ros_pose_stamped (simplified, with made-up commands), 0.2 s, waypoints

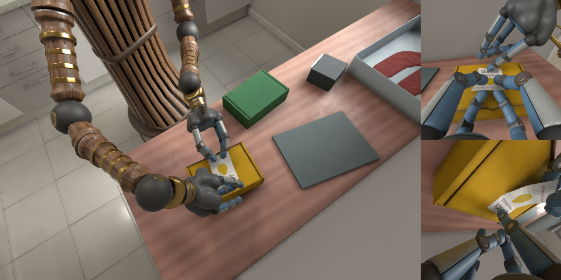R 832 -429 884, 38 50 -78, 35 70 62, 0, tips 0 26 161, 32 1 190, -1 35 190, -32 3 190. L 734 -351 890, 78 -55 -31, -23 -71 67, 24, tips 0 21 178, 21 0 178, 1 -22 178, -21 0 179. Base. Camera 925 -576 1575, -32 34 -89, 82 57 -8
right_pose: {position: {x: 0.8319, y: -0.4289, z: 0.8838}, orientation: {x: 0.234, y: 0.913, z: 0.308, w: 0.130}}
right_gripper: {position: 0.0000}
right_thumb: {thumb_x: 0.0000, thumb_y: 0.0261, thumb_z: 0.1614}
right_index: {index_x: 0.0320, index_y: 0.0005, index_z: 0.1902}
right_middle: {middle_x: -0.0010, middle_y: 0.0354, middle_z: 0.1903}
right_ring: {ring_x: -0.0322, ring_y: 0.0035, ring_z: 0.1900}
left_pose: {position: {x: 0.7335, y: -0.3509, z: 0.8899}, orientation: {x: 0.808, y: 0.068, z: 0.449, w: 0.375}}
left_gripper: {position: 0.0237}
left_thumb: {thumb_x: 0.0000, thumb_y: 0.0212, thumb_z: 0.1785}
left_index: {index_x: 0.0214, index_y: 0.0002, index_z: 0.1784}
left_middle: {middle_x: 0.0006, middle_y: -0.0221, middle_z: 0.1784}
left_ring: {ring_x: -0.0212, ring_y: -0.0003, ring_z: 0.1785}
base: {forward: 0.0000, left: 0.0000, turn_left: 0.000}

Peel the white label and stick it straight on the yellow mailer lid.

right_pose: {position: {x: 0.8315, y: -0.4295, z: 0.8797}, orientation: {x: 0.231, y: 0.916, z: 0.301, w: 0.132}}
right_thumb: {thumb_x: 0.0000, thumb_y: 0.0264, thumb_z: 0.1611}
right_index: {index_x: 0.0400, index_y: -0.0125, index_z: 0.1911}
right_middle: {middle_x: -0.0010, middle_y: 0.0325, middle_z: 0.1894}
right_ring: {ring_x: -0.0321, ring_y: 0.0035, ring_z: 0.1900}
left_pose: {position: {x: 0.7356, y: -0.3520, z: 0.8894}, orientation: {x: 0.806, y: 0.071, z: 0.452, w: 0.376}}
left_gripper: {position: 0.0257}
left_thumb: {thumb_x: 0.0000, thumb_y: 0.0213, thumb_z: 0.1785}
left_index: {index_x: 0.0216, index_y: 0.0002, index_z: 0.1784}
left_middle: {middle_x: -0.0012, middle_y: -0.0242, middle_z: 0.1802}
left_ring: {ring_x: -0.0231, ring_y: -0.0021, ring_z: 0.1795}
base: {forward: 0.0001, left: -0.0001, turn_left: 0.000}
